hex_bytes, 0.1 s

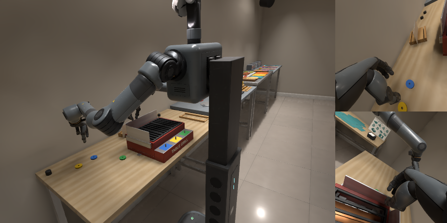R -236 413 1092, -4 100 -5, -71 -6 -70, 17, tips 16 30 124, 25 64 124, 6 63 125, -13 41 63. L -520 487 991, 0 100 0, 32 0 -95, 52, tips 17 -12 124, 27 -81 125, 6 -81 124, -13 -40 66. Base. Camera 656, -2 33 94, 100 6 0

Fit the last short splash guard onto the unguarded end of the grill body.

7257BA8148077F38F8D1B800800800800800800800800800800800800800800800800800800741800800800800800800800800800800800800800800800
